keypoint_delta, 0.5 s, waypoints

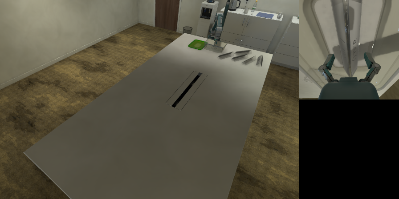R 843 993 2096, 0 100 -1, 59 0 81, 70. Base. Camera 1044, 0 68 73, 100 0 0

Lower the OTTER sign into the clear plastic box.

R525396511501500498501500498 B500500500
